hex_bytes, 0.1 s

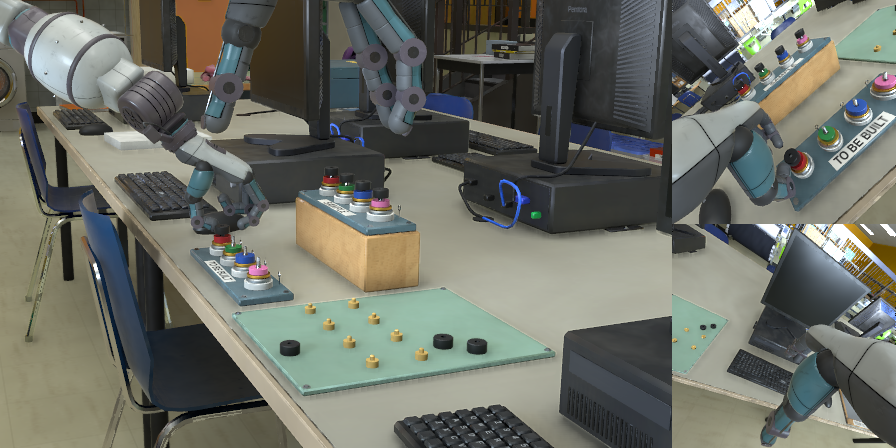R -22 86 751, 0 100 0, 98 0 20, 119, tips 21 -14 152, 30 130 154, 6 130 155. L -183 389 1583, 3 100 1, -99 3 -16, 15, tips 23 -33 133, 26 -83 135, 9 -54 93. Base. Camera 428, 0 23 97, 100 -1 0

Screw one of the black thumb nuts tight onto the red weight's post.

8008008008008008000008008008008008008008008008008378197FD800800800E0F800800800800800800800800800800800800
